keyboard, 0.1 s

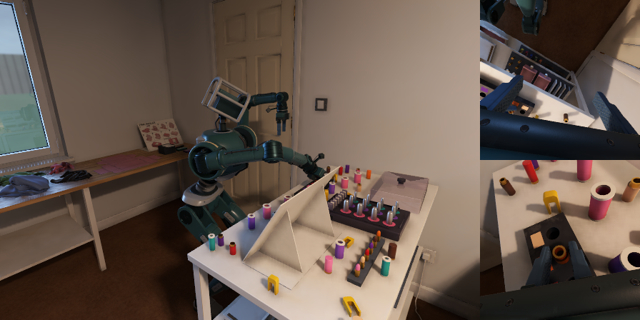R 440 552 1371, 60 66 45, 60 0 -80, 28. L 250 325 1623, 0 100 0, 39 0 92, 110. Base. Camera 603, -1 30 96, 100 3 0

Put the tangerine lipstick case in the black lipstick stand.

R> z6
